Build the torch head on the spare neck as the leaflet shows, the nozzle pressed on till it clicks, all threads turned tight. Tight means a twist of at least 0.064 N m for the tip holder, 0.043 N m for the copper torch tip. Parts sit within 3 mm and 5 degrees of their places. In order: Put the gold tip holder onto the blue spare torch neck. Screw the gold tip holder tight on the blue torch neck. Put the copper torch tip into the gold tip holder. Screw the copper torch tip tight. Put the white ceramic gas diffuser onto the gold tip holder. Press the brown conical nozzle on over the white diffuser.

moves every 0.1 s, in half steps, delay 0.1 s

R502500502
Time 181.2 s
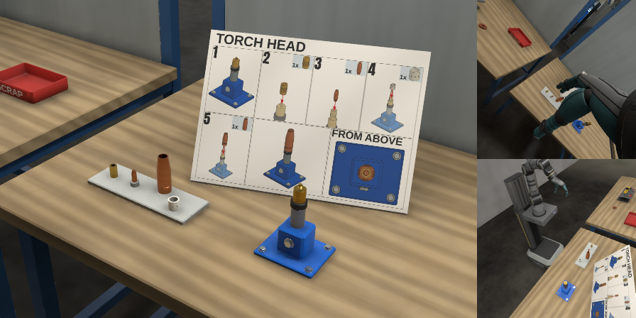C531 R383572449500600500550500586081t513490603i518589604m503590605e314550380

B501498500
B504491499
B508482498
B512472496
B515463495
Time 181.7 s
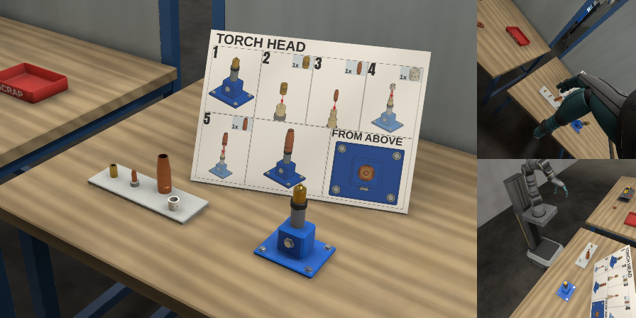C531 R388572448500600500551500586081t513490603i518589604m503590605e318550380

B519454494
R504500499 B522447494
B525441493
B526437492
B528433491
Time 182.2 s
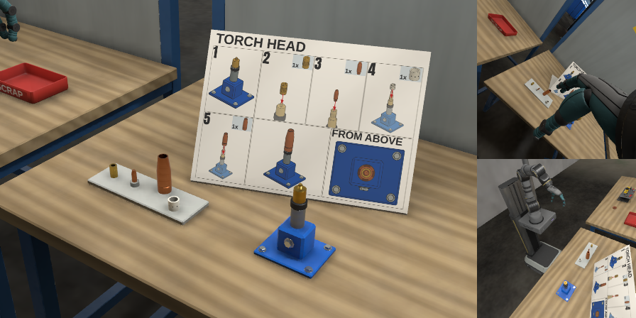C531 R417572443500600500552500585081t513490603i518589604m503590605e343550376

B529431491
B529430491
B528431492
B527433492
B526437492
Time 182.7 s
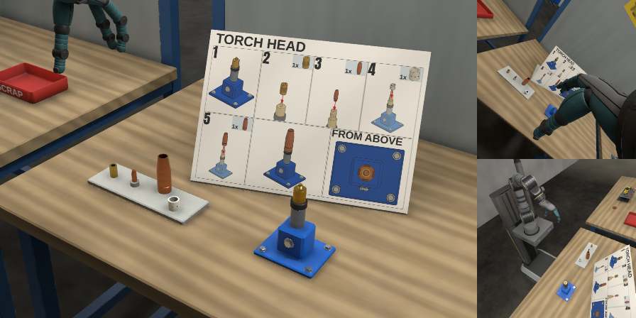C531 R456572435500600500555500584081t513490603i518589604m503590605e379550370

B524443492
B522449494
B519456495
B515464496
B511473496
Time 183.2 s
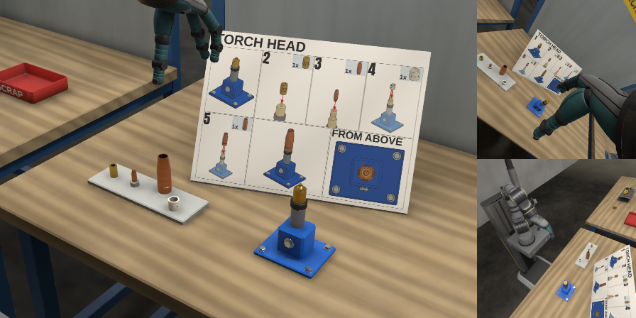C531 R486572428500600500557500582081t513490603i518589604m503590605e409550365

B507483497
hold
hold
hold
hold
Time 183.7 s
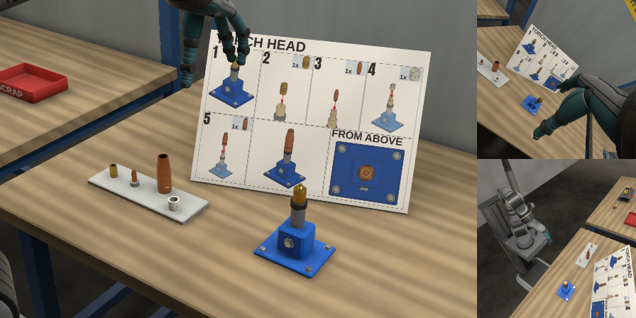C531 R492572426500600500557500582081t513490603i518589604m503590605e417550363

hold
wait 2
Rm500499500
Ri498500500m500487500
Ri497500500m500460488
Ri496500500m501453471
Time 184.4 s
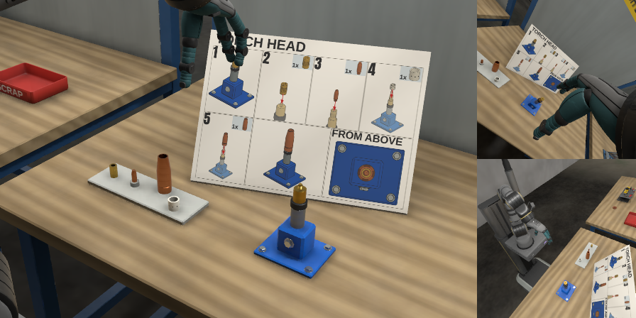C531 R492572426500600500557500582081t513490603i517589604m503582605e417550363

Ri497500500m502463460
Ri498500500m502483468
hold
hold
Rm500500498
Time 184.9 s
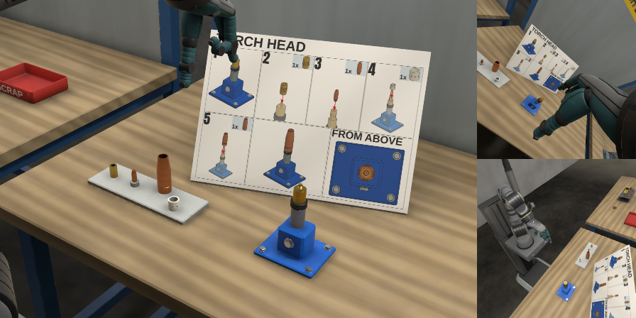C531 R492572426500600500557500582061t513490603i513589604m505536563e417550363

R496508511t500505501i500495501
R483520528t500511501i500489501
R468538553t500512501i500489501
R453554574t500513500i500488500
R444566590500498500500t500512500i500487500
R436574600t500512500i500487500
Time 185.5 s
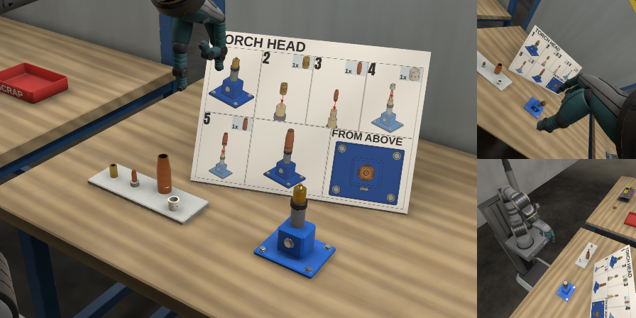C531 R487577433500600500558500582042t513502605i513576605m505537562e416550363

R433576603502496500500t500513500i500488500
R431578605502496500500t500504500i500496500
R433578605502494500500t501515497i501486497m500500498
R431578607t500499500i500497500m500500501
R433578607500494500500t500502500m500500501
